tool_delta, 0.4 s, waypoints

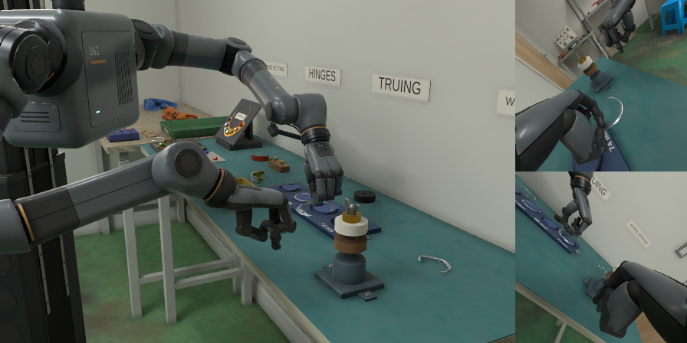R 29 354 781, 32 95 0, 89 -30 35, 0, tips 23 44 81, 24 48 124, 6 44 75, -13 40 67. L 131 366 1016, 1 100 0, -30 0 96, 0, tips 17 -38 107, 24 -51 109, 6 -44 69, -13 -41 61. Camera 433, 0 27 96, 100 1 0

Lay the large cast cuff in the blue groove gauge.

R500500500t500500499i500500500m500500500r500501500 L485508503501500440500t502498499i500504498m500500499r500500499
